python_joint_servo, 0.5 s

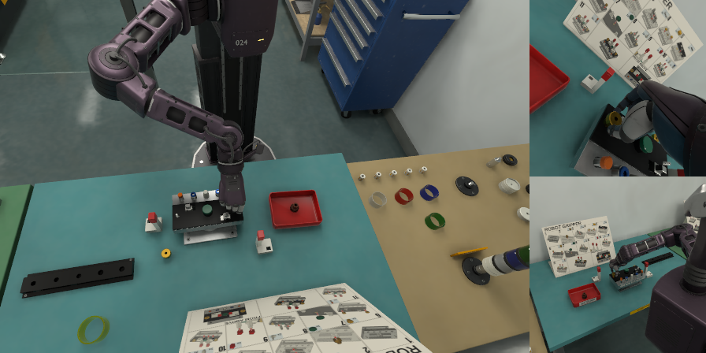R joints 90 47 -111 105 44 -63 89, 550 -185 97, 0 0 -100, 98 -22 0, 9, tips 8 23 104, 13 54 105, 6 37 56, -8 33 50, -18 33 45. Torso joints 691. Base. Camera 831 -291 749, -45 28 -85, 37 92 10
arm.servo_j([1.563, 0.816, -1.940, 1.825, 0.766, -1.093, 1.548])
arm.gripper.move(0.009)
arm.move_thumb(0.008, 0.023, 0.104)
arm.move_index(0.013, 0.054, 0.105)
arm.move_middle(0.006, 0.037, 0.056)
arm.move_ring(-0.008, 0.033, 0.050)
arm.move_little(-0.018, 0.033, 0.045)
torso.move(0.691)
base.move(0.000, 0.000, 0.000)

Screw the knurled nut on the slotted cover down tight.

arm.servo_j([1.569, 0.830, -1.945, 1.824, 0.776, -1.048, 1.490])
arm.gripper.move(0.000)
arm.move_thumb(0.012, 0.031, 0.102)
arm.move_index(0.014, 0.046, 0.103)
arm.move_middle(0.006, 0.038, 0.054)
arm.move_ring(-0.008, 0.034, 0.049)
arm.move_little(-0.018, 0.034, 0.043)
